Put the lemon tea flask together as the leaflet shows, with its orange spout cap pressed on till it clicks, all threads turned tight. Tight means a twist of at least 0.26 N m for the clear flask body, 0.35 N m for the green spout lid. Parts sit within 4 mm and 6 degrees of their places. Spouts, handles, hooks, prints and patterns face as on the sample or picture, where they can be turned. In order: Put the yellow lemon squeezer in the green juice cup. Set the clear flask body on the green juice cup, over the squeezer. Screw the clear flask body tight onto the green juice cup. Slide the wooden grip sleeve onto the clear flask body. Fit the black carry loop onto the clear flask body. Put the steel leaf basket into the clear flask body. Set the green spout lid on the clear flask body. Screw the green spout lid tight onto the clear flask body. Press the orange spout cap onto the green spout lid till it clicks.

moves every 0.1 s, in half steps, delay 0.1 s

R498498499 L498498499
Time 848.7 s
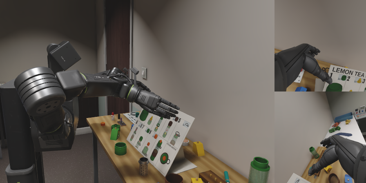C514 R527558442578543546549504413081t513490603i518589604m503590605r489590602l476588586e441532381 L509579572559555441433493426081t513510603i518411604m503411605r489410602l476412586e407578620

R498496499 L498496499
R498490499e500490500 L498490499e500492500
R498480499e502480500 L498480499e500480500
R498468499e502468500 L498468500e500468500
R498460499e502458500 L498458500e500458500
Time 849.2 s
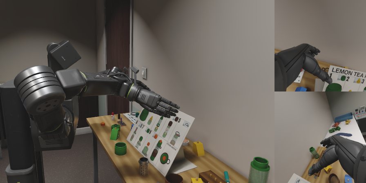C514 R527555442577544546549504413081t513490603i518589604m503590605r489590602l476588586e441529381 L509576572559555441433492426081t513510603i518411604m503411605r489410602l476412586e407575620

R498450499e500450502 L498448499e502452500
R498440499e499446502 L498440499e504448499
R498436499e499446502 L498438499e504448499
R498438499e499446502 L498438499e504448499
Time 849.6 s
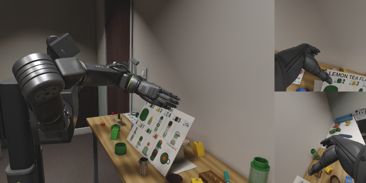C514 R527547442577544546549504413081t513490603i518589604m503590605r489590602l476588586e441520381 L509568572559555441433492426081t513510603i518411604m503411605r489410602l476412586e408566620

R498444499e500446502 L498442499e502448500
R498446500e500446502 L498446499e502446500
R498450500e502450500 L498450499e500448500
R498450499e502450500 L498448499e502450500
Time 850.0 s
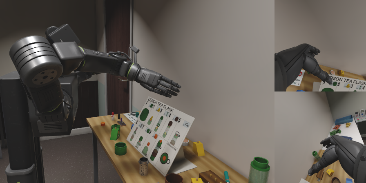C514 R527537442578544546549504413081t513490603i518589604m503590605r489590602l476588586e441511381 L509558572559555441433492426081t513510603i518411604m503411605r489410602l476412586e408557620

R498448499e500448500 L498446500e502450500
R498448499e500448500 L498448499e502448500
R498450499e500450500 L498450499e500450500
R498450499e502452500 L498452499e500452500
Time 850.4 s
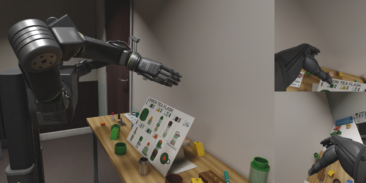C514 R527528442577544546549504413081t513490603i518589604m503590605r489590602l476588586e441502381 L509549572559555441433492426081t513510603i518411604m503411605r489410602l476412586e408548620

R498448499e500450500 L498448499e502450500
R498448499e500450500 L498448499e502450500
R498450499e500450500 L498450499e502450500
R498450499e502450500 L498450499e502452500
